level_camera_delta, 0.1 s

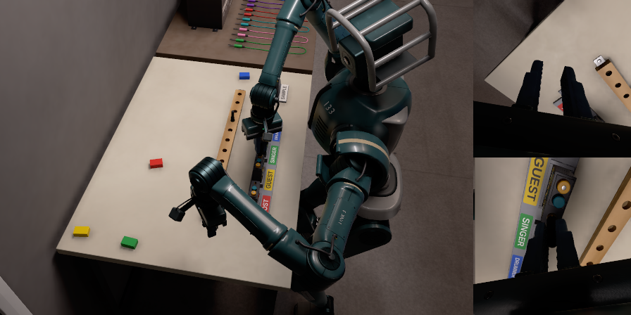R 84 1003 931, 1 100 0, -94 1 -34, 10. L -59 939 599, -1 100 0, -42 -1 91, 23. Base. Camera 1995, 1 75 66, 100 -1 0

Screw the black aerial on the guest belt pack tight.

R500500500500487501497 L500500500
